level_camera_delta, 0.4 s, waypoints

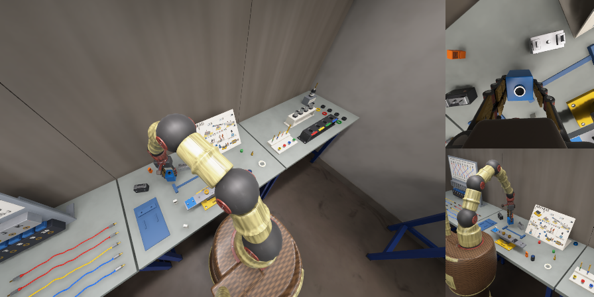R -344 884 483, -1 100 1, 100 1 6, 55. Base. Camera 1822, 1 78 62, 100 -1 0

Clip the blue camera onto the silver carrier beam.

R595436390500462500486
